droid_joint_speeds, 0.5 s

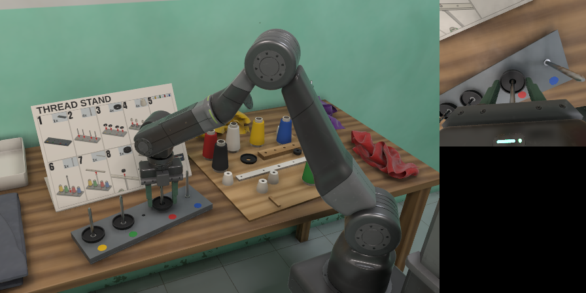R joints -51 43 79 0 58 61, 450 374 48, 0 0 -100, -17 -99 0, 57. Torso joints 357. Base. Camera -488 649 777, 78 -37 -50, -41 -91 3

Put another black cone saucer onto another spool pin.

[0.00, 0.02, 0.01, 0.00, -0.03, 0.00, 0.51, 0.000, 0.000, 0.000, 0.000]
